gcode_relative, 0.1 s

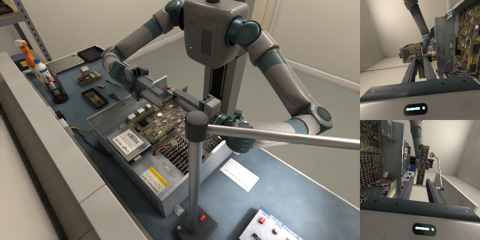R 583 221 245, 0 100 0, 0 0 100, 42. L 532 253 245, 0 -100 0, 0 0 -100, 24. Camera 891 657 677, -47 -52 -71, -72 70 -3

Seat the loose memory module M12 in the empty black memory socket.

T1 G91 G1 X-0.1 Y3.3 Z-0.1
T2 G91 G1 X0.0 Y0.0 Z0.0 A0.0 B0.0 C0.0 S0.0
